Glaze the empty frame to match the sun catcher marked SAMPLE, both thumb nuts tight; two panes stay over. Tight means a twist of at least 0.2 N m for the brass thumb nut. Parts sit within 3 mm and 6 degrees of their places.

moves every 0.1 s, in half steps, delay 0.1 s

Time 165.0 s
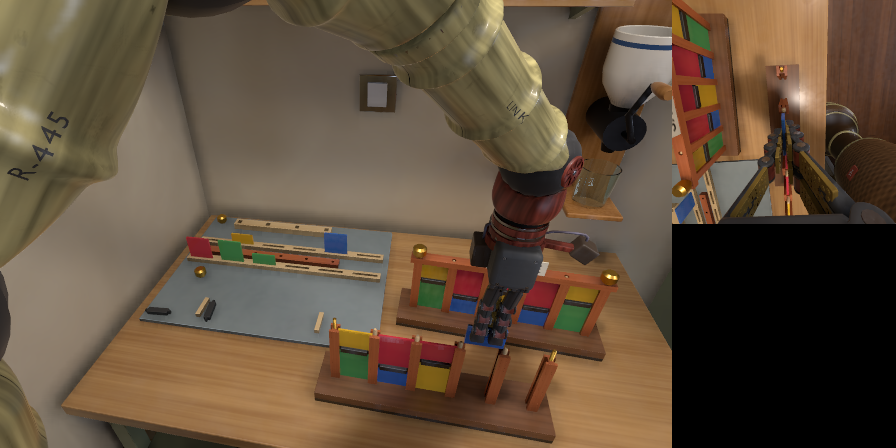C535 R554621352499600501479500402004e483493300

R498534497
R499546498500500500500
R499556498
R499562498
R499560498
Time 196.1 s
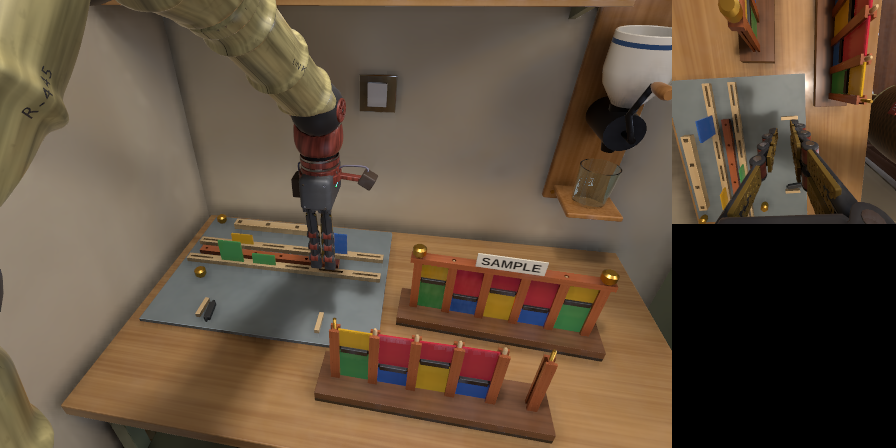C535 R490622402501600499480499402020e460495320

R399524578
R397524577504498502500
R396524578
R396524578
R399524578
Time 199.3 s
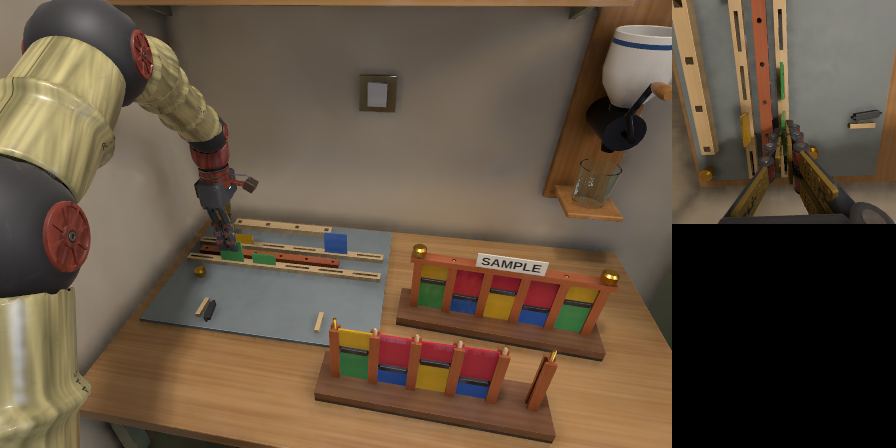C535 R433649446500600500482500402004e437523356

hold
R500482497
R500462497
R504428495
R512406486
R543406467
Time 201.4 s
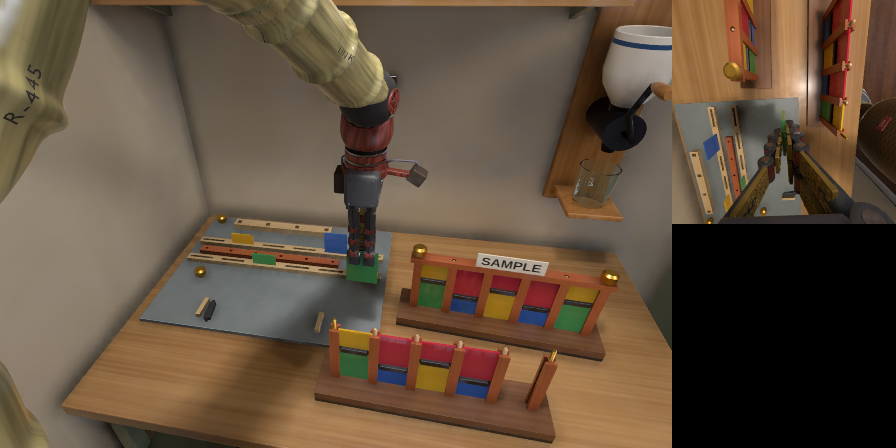C535 R513615389499600500480500402004e467491311

R614478418
R614478418
R614478418
R614478418
R612478419
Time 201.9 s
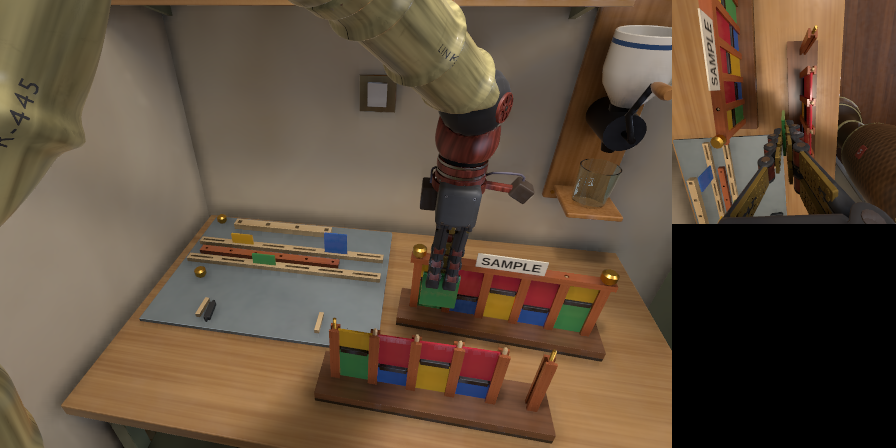C535 R542609368499600500480500402004e476491303

R607480420499502498500
R594482432
R574488446
R541502469
R515514487
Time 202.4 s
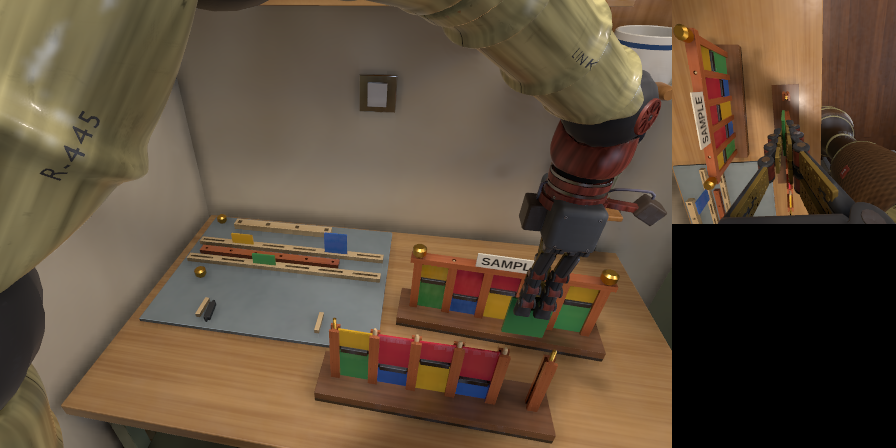C535 R568605350499600500479500402004e487493298

R500512497
hold
hold
hold
hold
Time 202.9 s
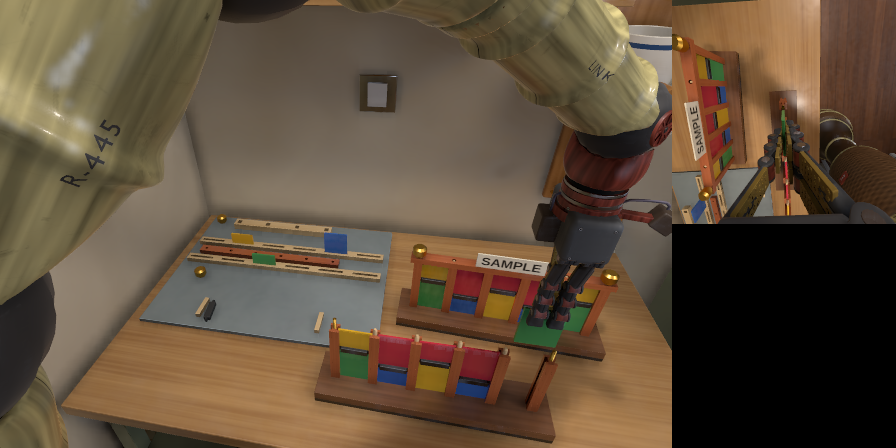C535 R570607348500600500479500402004e489494298

hold
R496498501
hold
hold
R497496500
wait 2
R499504498
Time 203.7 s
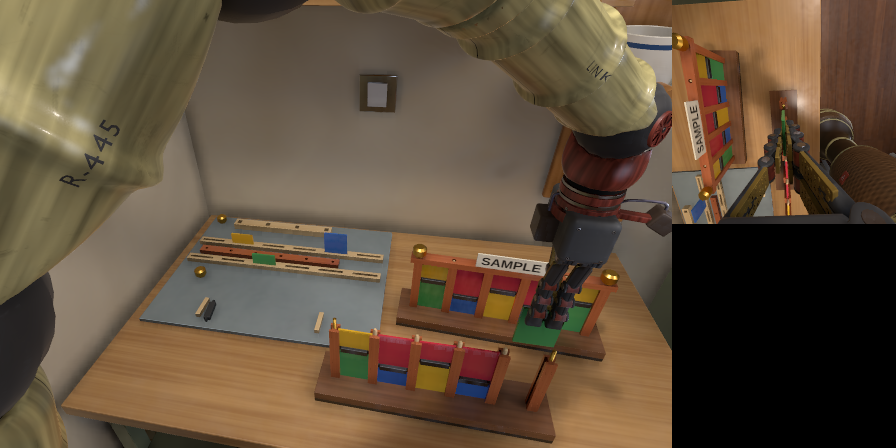C535 R570608348500600500479500402004e488494299

R499512498
R499520498
R497522500
R497522500
R496522498
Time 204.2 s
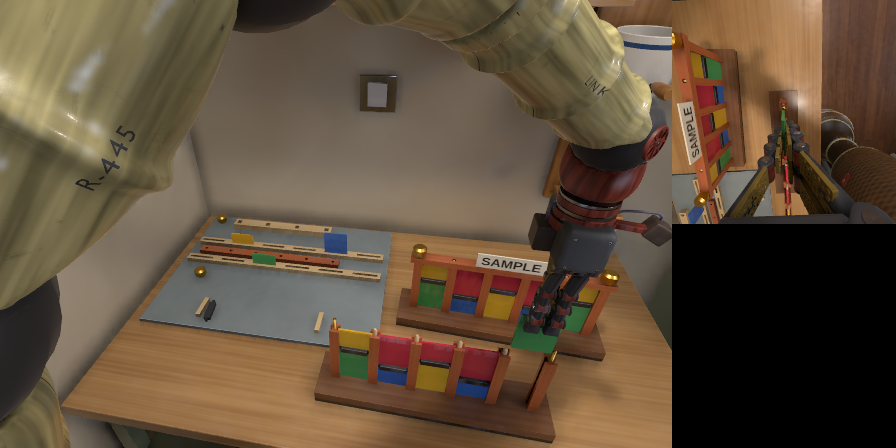C535 R570612348500600500479500402004e490495299

R499528498
R499536498
R499548498
R497556500
R497560500
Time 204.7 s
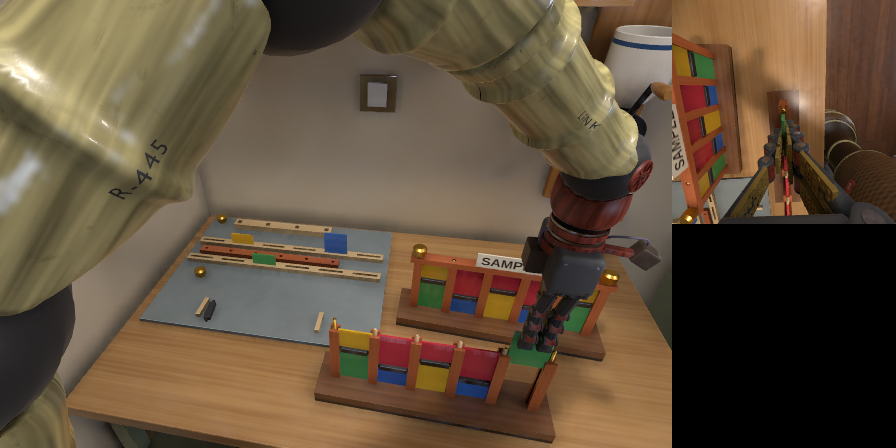C535 R570622348500600500479500402004e493498301

R497560500
R499560498
R499558498
R497546500
R497534500
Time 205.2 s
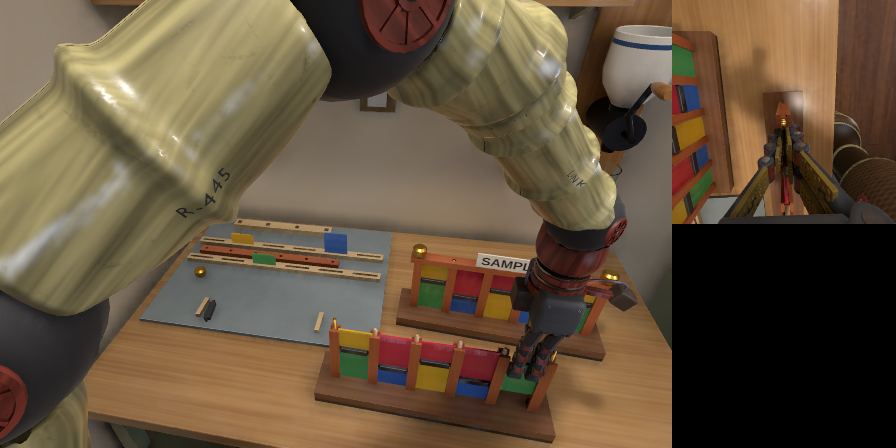C535 R570639348500600500479500402004e499505305

R497522500
R499514498
R499504498
hold
hold
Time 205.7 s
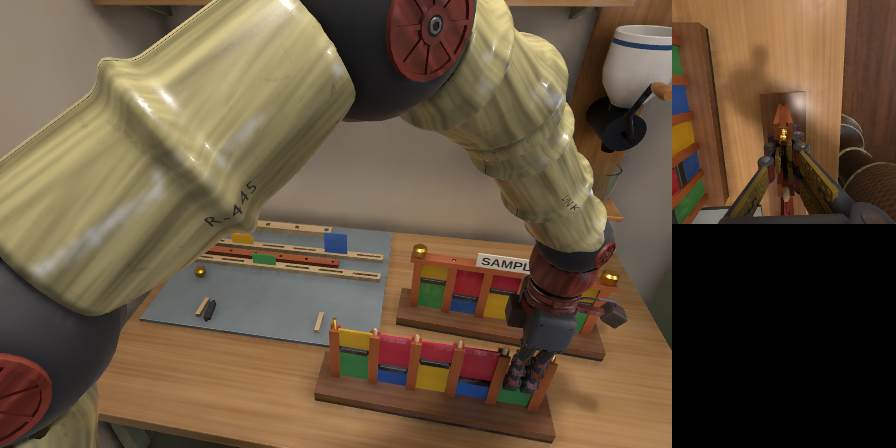C535 R570645348500600500479500402004e501508307

R497498500500500500510
hold
hold
hold
hold
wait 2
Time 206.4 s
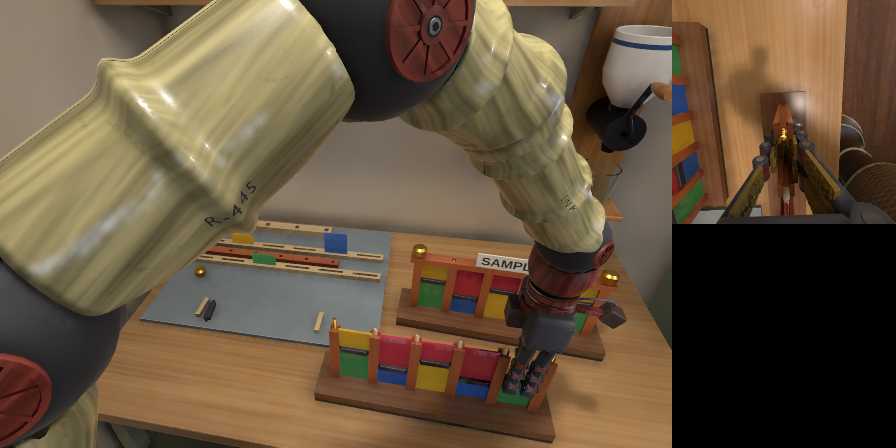C535 R570645348500600500479500402016e501508307

hold
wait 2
R499482498
R499462498
R499430498
R497406500
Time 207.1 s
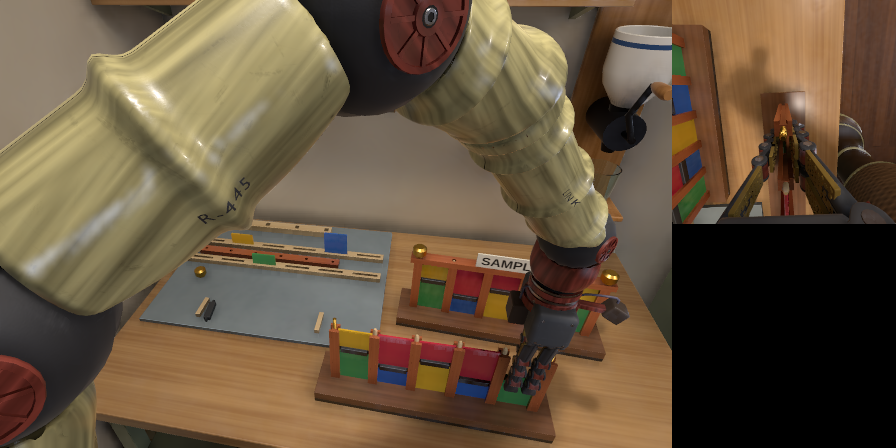C535 R570642348500600500479500402016e500506306

R497388500
R493384500
R479384508
R457396518498502501510
R421430533498518501500
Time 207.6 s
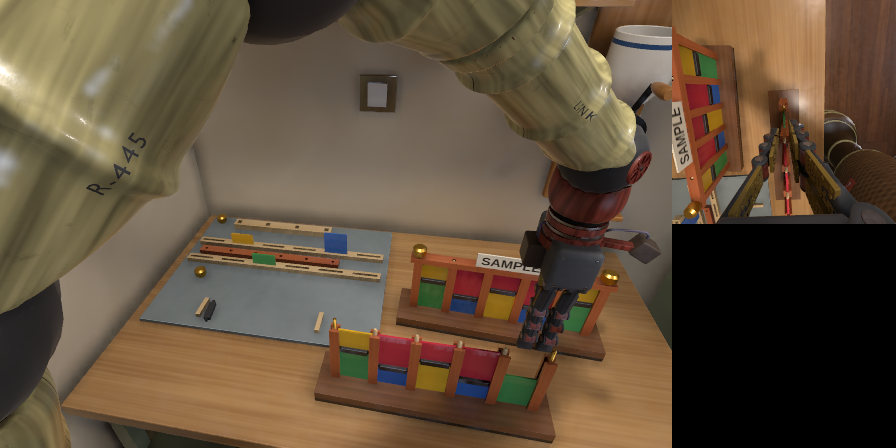C535 R568615349501600500479500402016e489495300

R392468544500536503500
R378506549500542503500
R376526550500540500500
R378538549500538500500
R380540548501536502500
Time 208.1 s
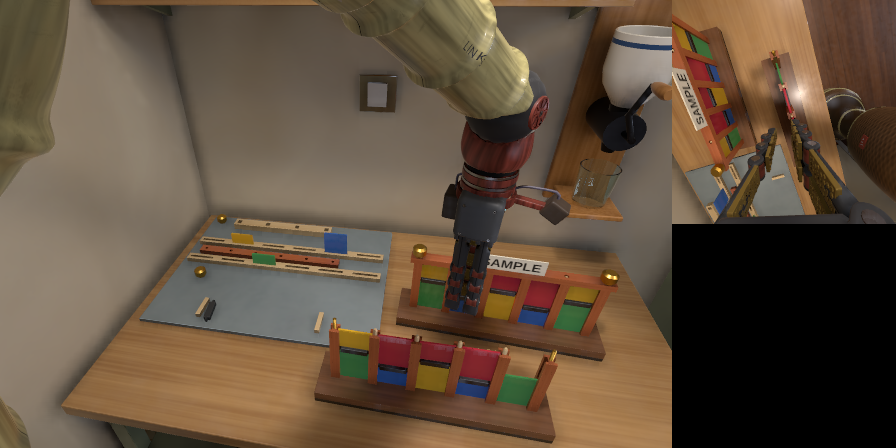C535 R542608360501600500453500412026e473488298

R380542548502536503500
R380542548502536503500
R380542548501536502500
R381542547501536502500
R380542545501536502500
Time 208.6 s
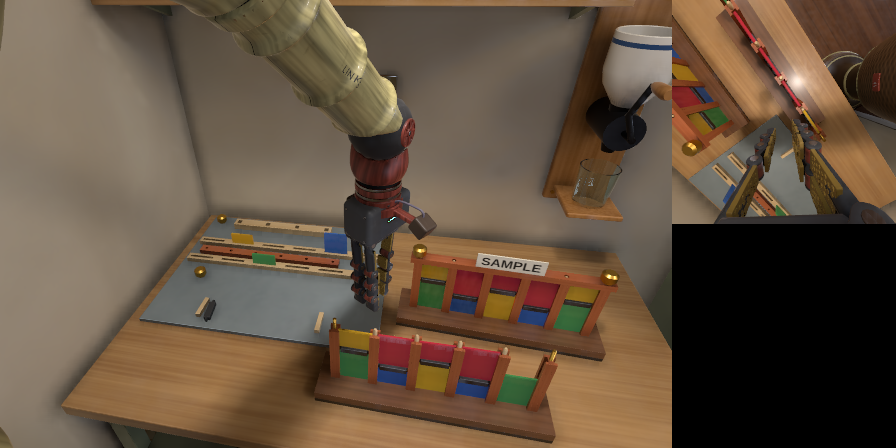C535 R510620374501600500427501432026e463489303

R381540547501536502500
R380542548502536503500
R380542548502536503500
R381542547501534502500
R381540547501534502500
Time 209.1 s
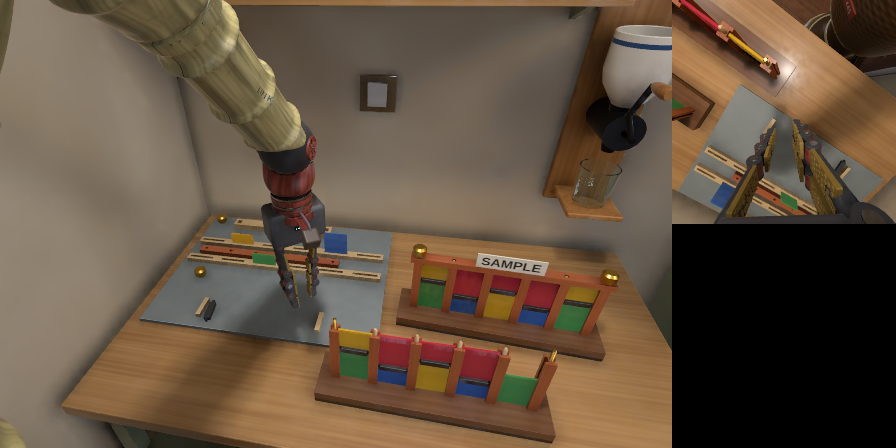C535 R479631387501600500409501460026e455492312

R380542548502536503500
R381542547502536503500
R383540545502534503500
R389538544502532503500
R412540535503526500500
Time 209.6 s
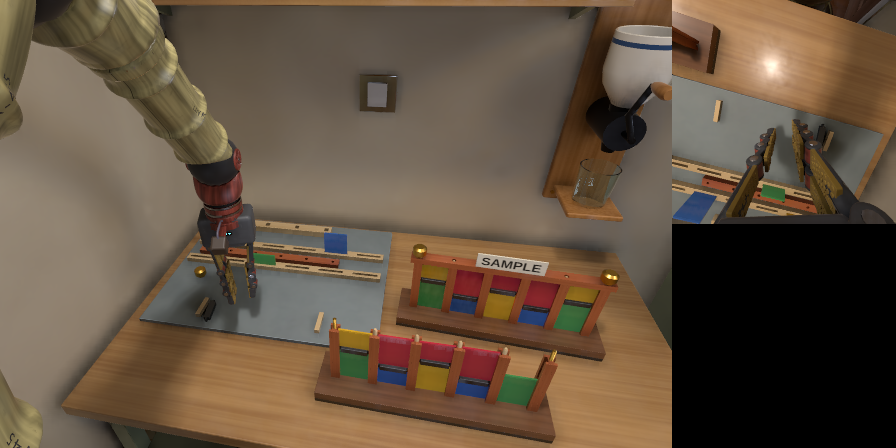C535 R448642400501600499400501490026e444499326

R438542524503520500500
R468538510
R488528501
R499514496
R500502497501500502500
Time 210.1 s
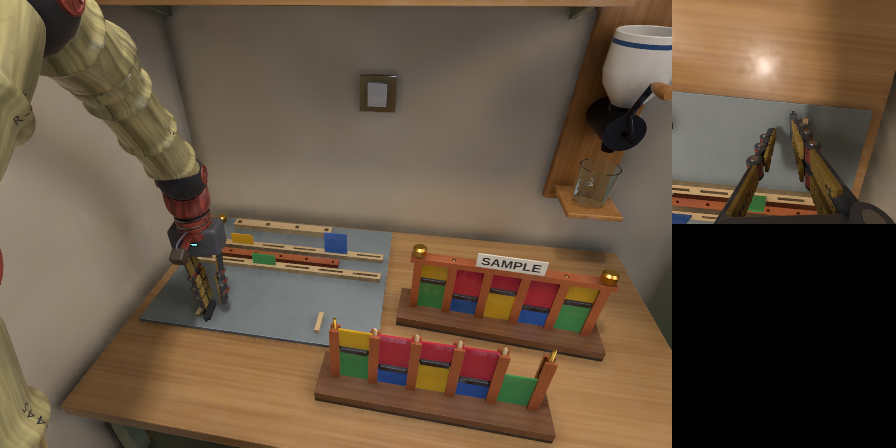C535 R433653406501600500400501505026e437506335

hold
hold
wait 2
R502496496
hold
hold
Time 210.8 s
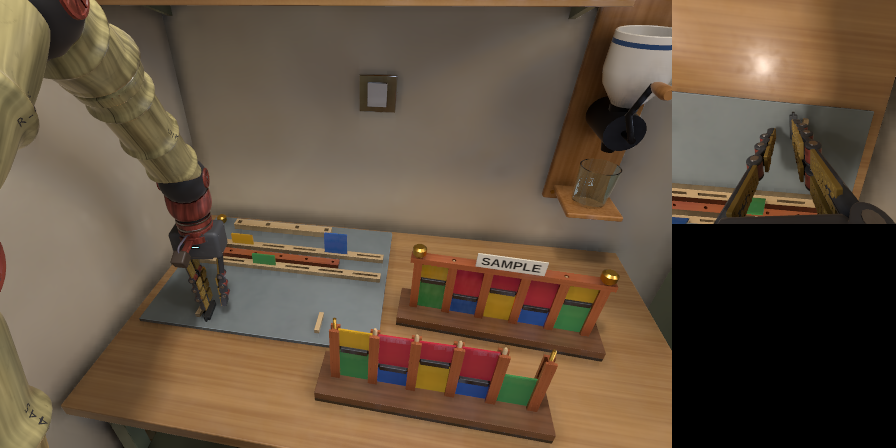C535 R433653406501600500400501505026e437506335

hold
R500508497
R500518497501502502500
R499520496
R500514497
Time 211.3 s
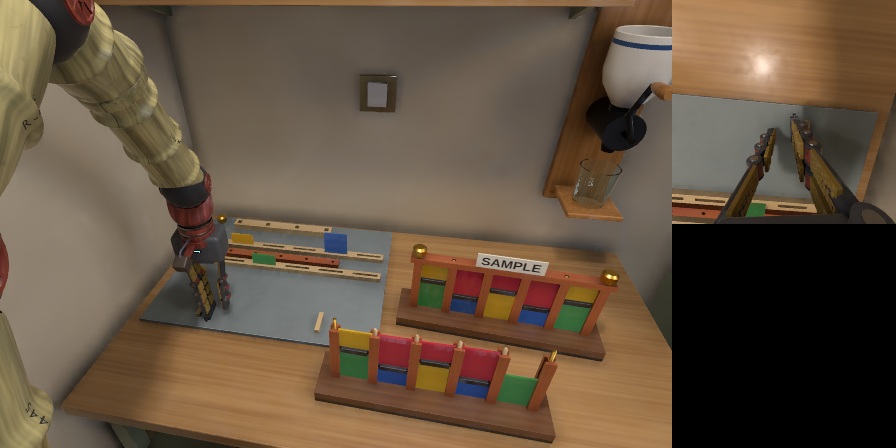C535 R434656406500600500400500506026e438507336

R500508497
R500506497
hold
R503504498
R509504496
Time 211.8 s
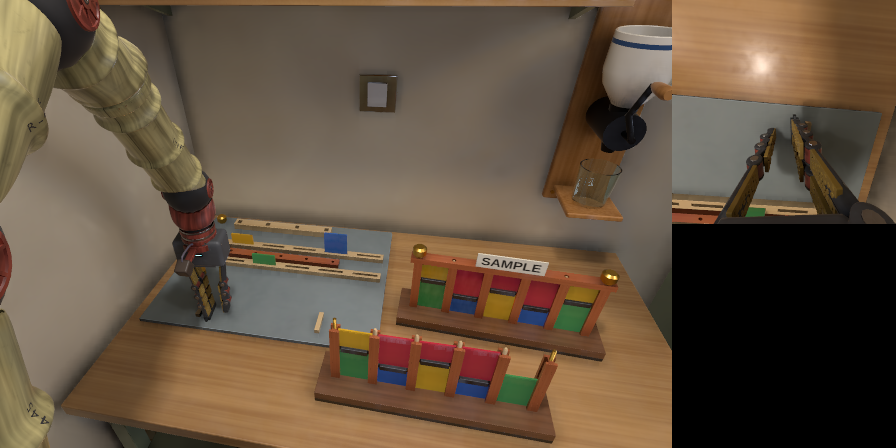C535 R434658406499600501400499506026e438509337

R515504497
R518504495
R517504493
R514504492
hold
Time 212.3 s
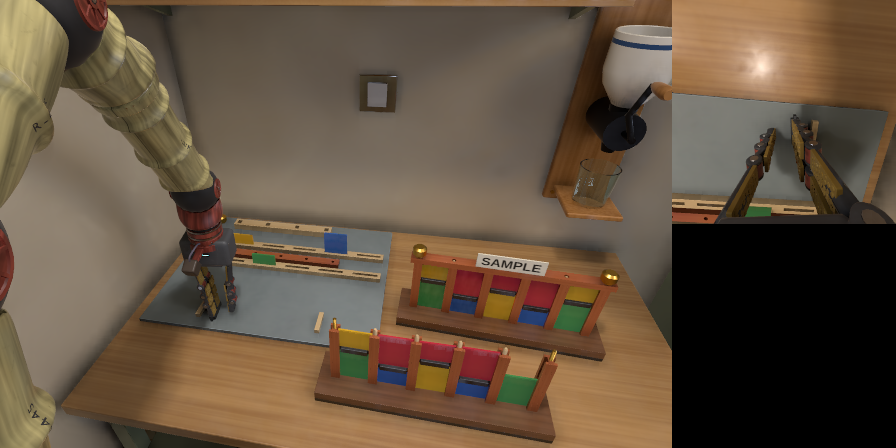C535 R437658406499600501400499506026e439509337

R504502495
R501498494
R501494494
R499488496
R488484496
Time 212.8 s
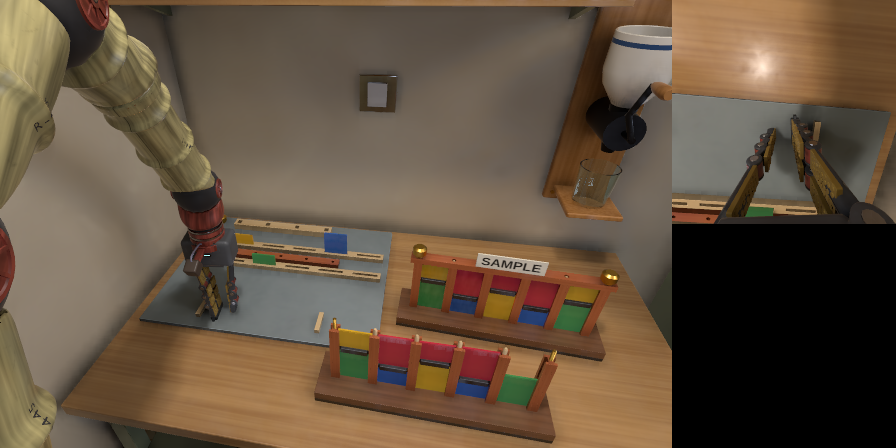C535 R437658406499600500400499506026e440508337

R479482498
R479488498
R486492500
hold
R499496498
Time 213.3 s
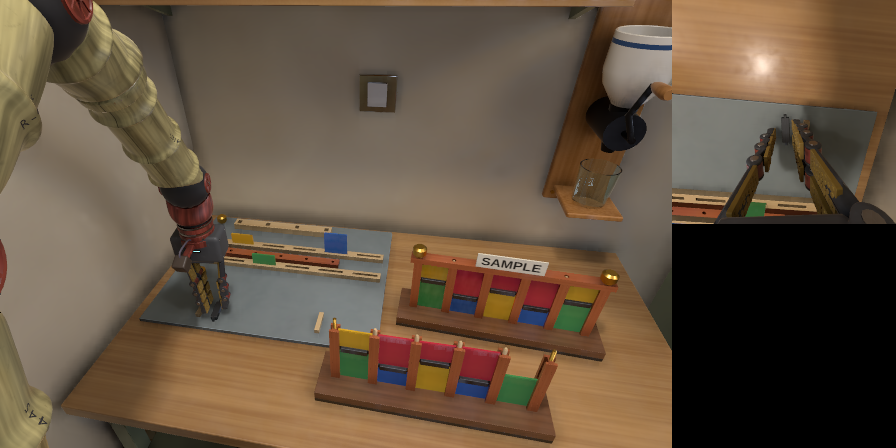C535 R433655406500600501400500506026e438507336

hold
hold
R499502498
R499508498
R499516498
R499518498500500500482
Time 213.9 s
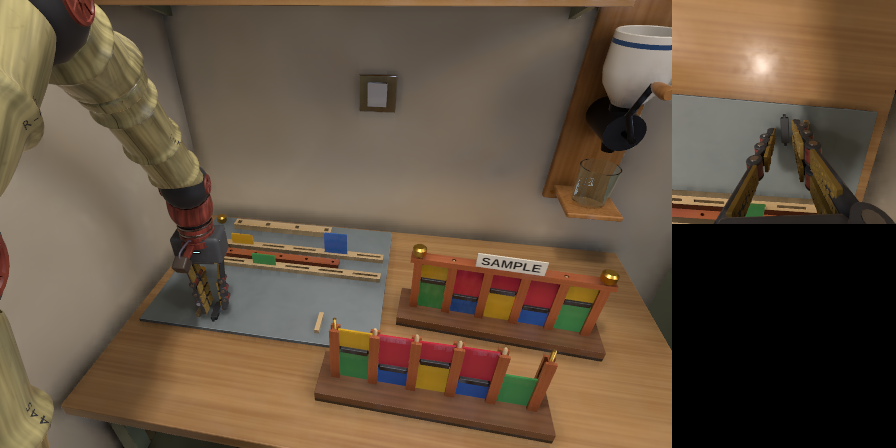C535 R433657406500600500400500506026e437508337

R499516498
R500510497
R500504497
hold
hold
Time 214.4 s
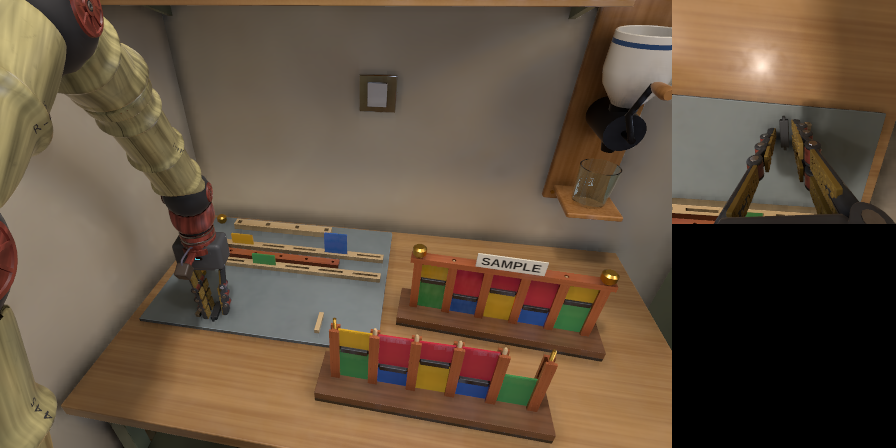C535 R433660406500600500400500506023e437510339

hold
R500498497
hold
hold
R500484497
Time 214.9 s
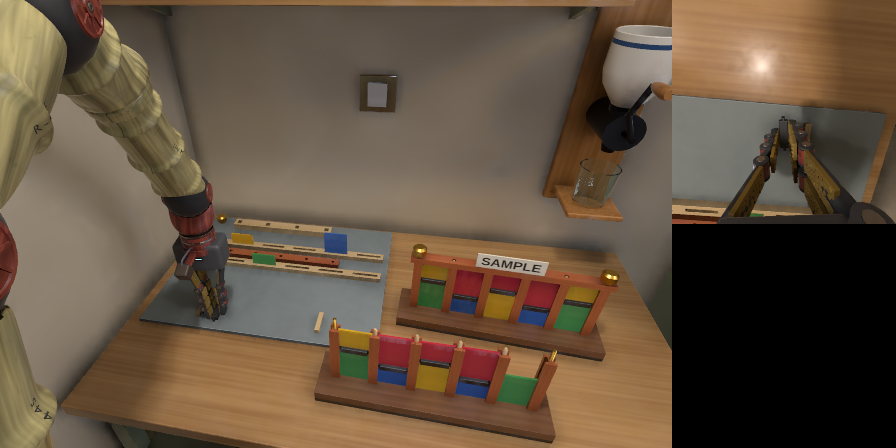C535 R433661406500600500400500506013e437510339

R500466497
R504436495
R513414491499498498500
R542410480500488500500
R576424466500476500500
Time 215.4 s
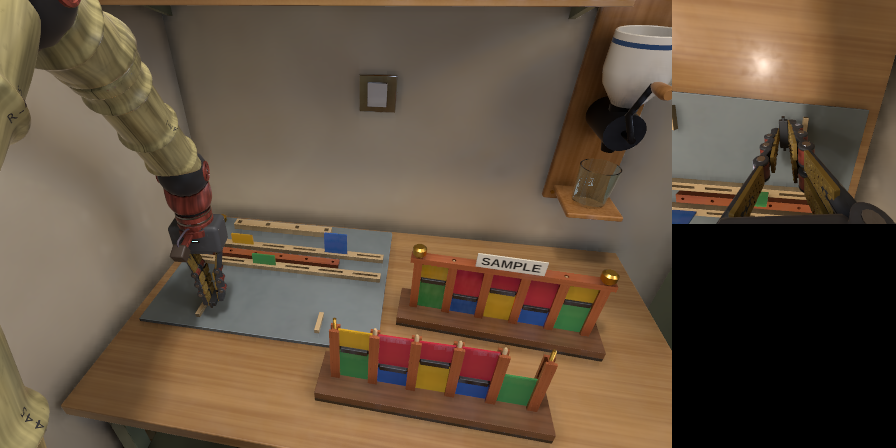C535 R435647405500600501400500504013e438504332

R603444455500468500500
R615458451499466498500
R618468449498466497500
R618468449498464497500
R618466449499464498500
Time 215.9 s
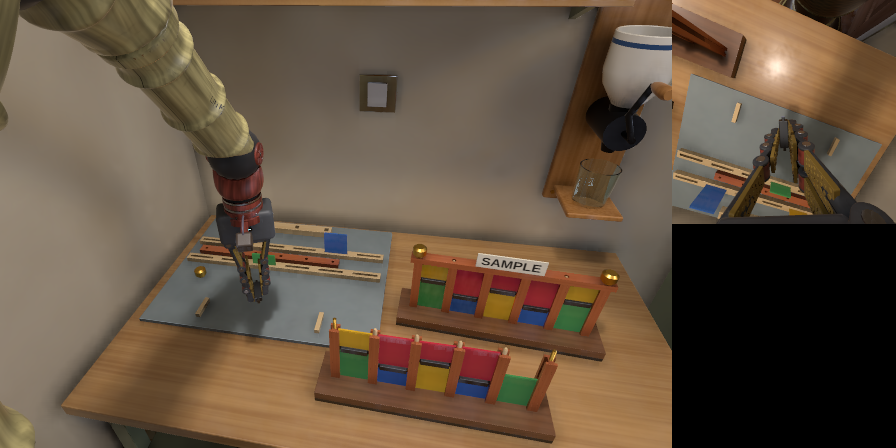C535 R463635393499600501403500476013e449495318

R617466447499464498500
R619468446500464497500
R619468446500464497500
R620468448498466497500
R618468449498466497500
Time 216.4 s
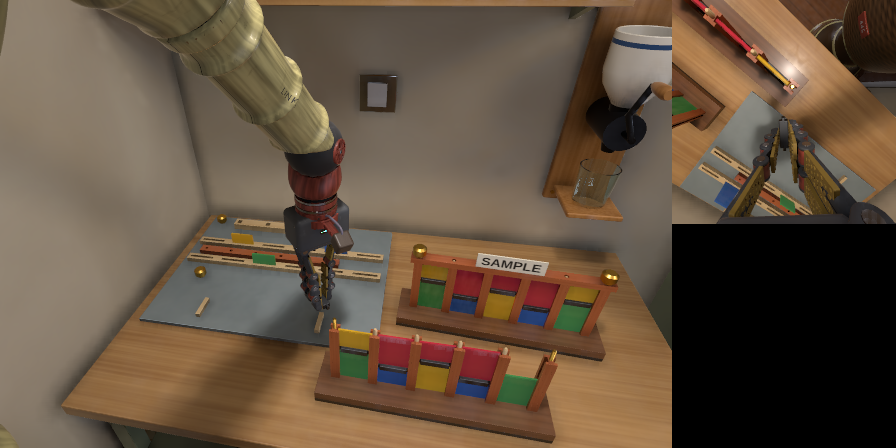C535 R494627380499600501416500446013e459490308

R619468451499464498500
R620468448499464498500
R620468448500464497500
R620468448499464496500
R620468448498464497500
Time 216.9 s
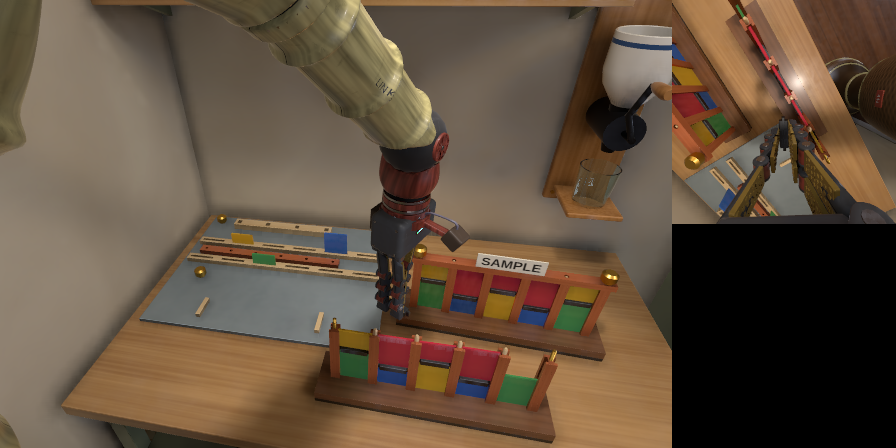C535 R525620367499600501438500422013e468489302

R619468446499466498500
R620468448499466498500
R620468448499464498500
R618474449500462497500
R609482453500464497500
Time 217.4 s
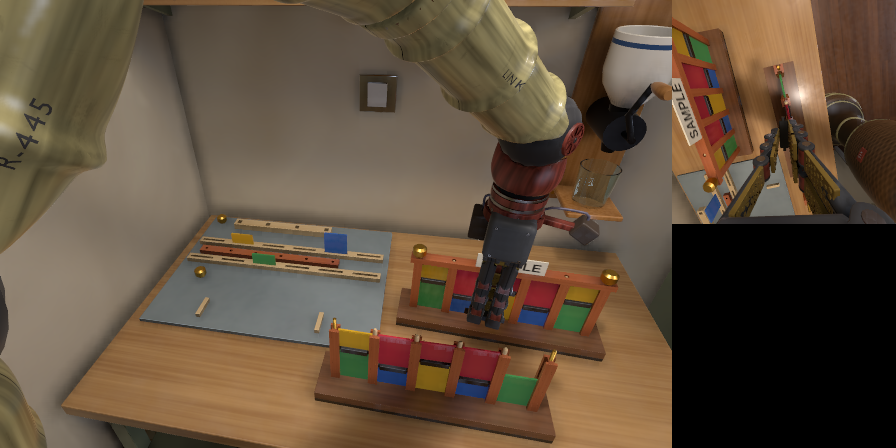C535 R556612354499600500466500406013e481491300

R574512466499478498500
R539538480498490497500
R511544492
R502528499500500497500
R497510500
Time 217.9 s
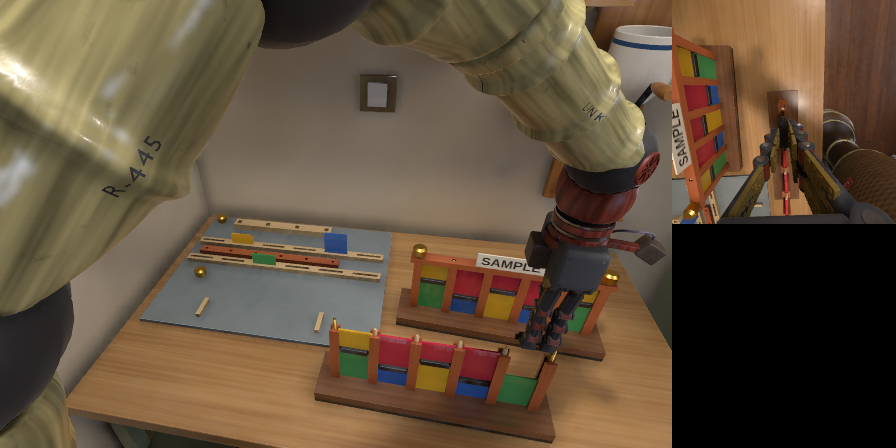C535 R570618348500600500479500402013e492497300

hold
hold
hold
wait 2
R497498500
R496498501
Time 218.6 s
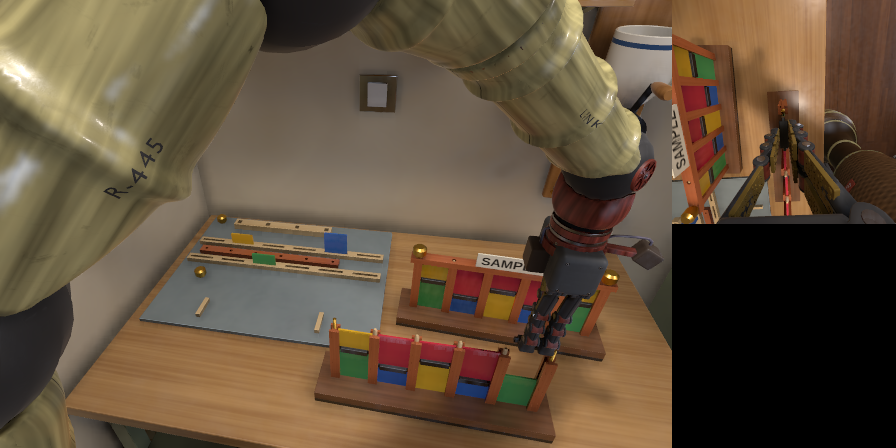C535 R570619348500600500479500402013e492497301

hold
hold
hold
R497502500499500498500
R497510500500500497500
R497518500500500497500
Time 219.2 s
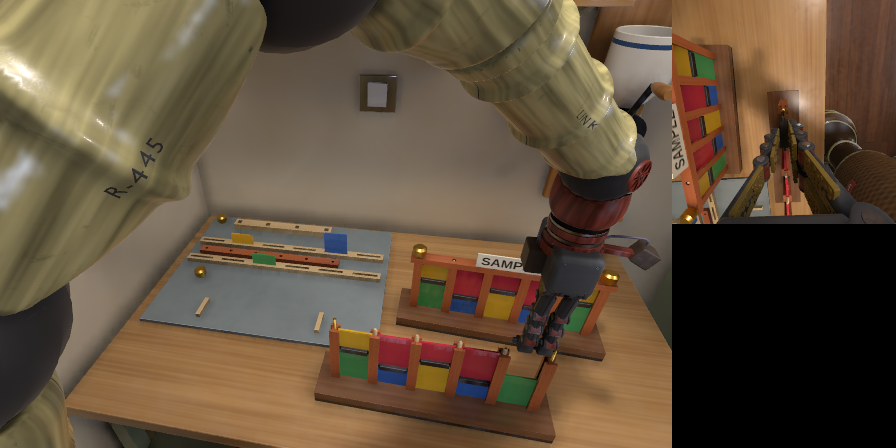C535 R570620348501600500479500402013e492497301

R497522500
R497524500
R499526498
R499536498
R496546498
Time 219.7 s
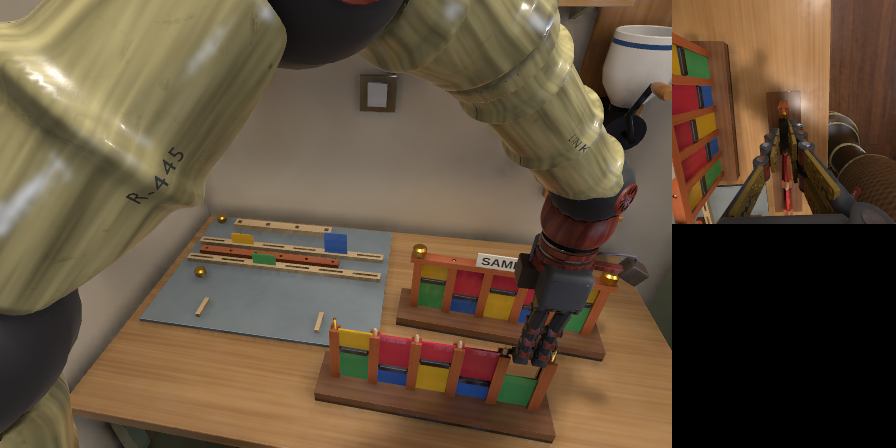C535 R570628348501600500479500402013e494499302

R497546500
R499540498
R499528498
R496518498
R497506500
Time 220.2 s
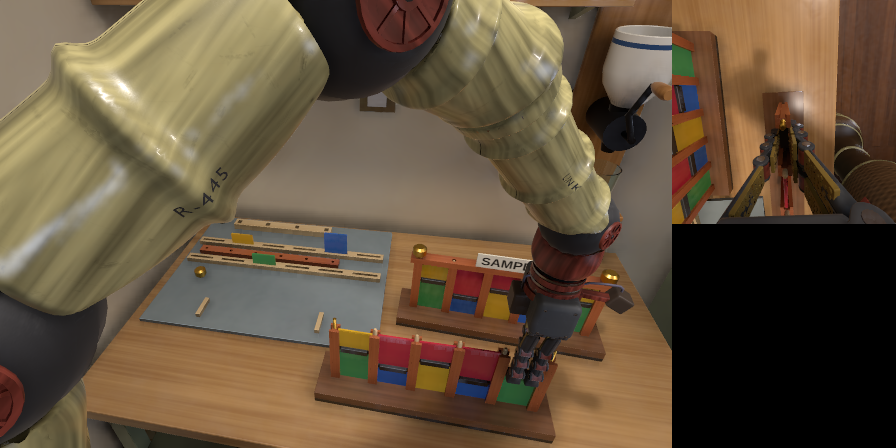C535 R570639348501600500479500402013e498504305

hold
hold
R499498498500500500512
hold
hold
hold
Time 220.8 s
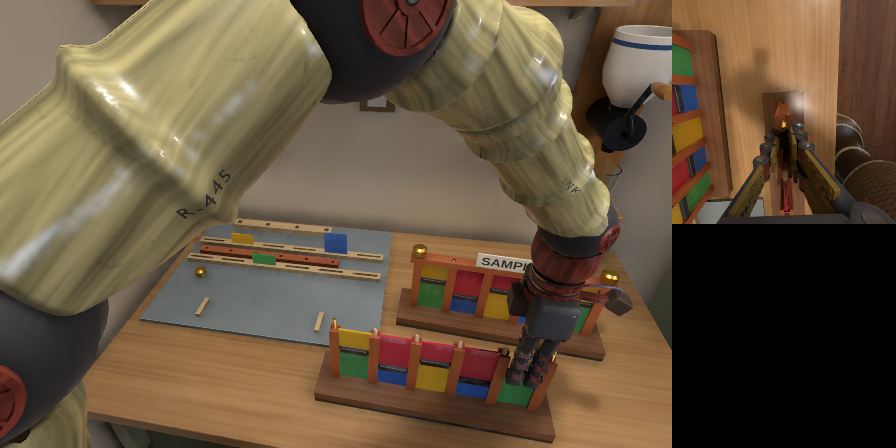C535 R570639348501600500479500402013e499505305

hold
R497496500
hold
hold
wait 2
R499482498
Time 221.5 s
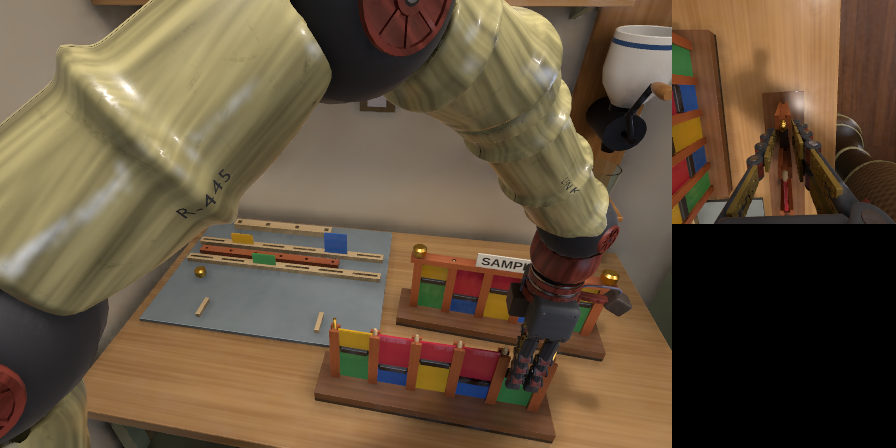C535 R570640348501600500479500402025e499505305

R499464498
R497434500
R497412500
R497392502
R490386507500500500495
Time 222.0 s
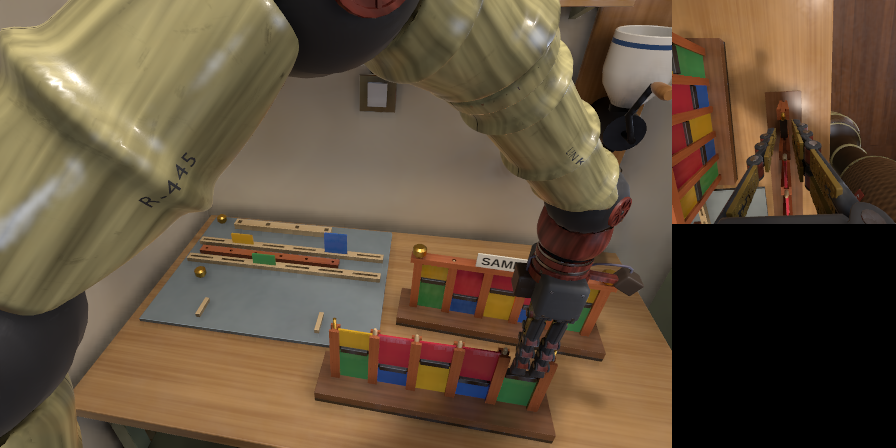C535 R570628348502600500479501402025e494499302

R470396526
R444418546
R421454568498498501500
R405484581
R399508586
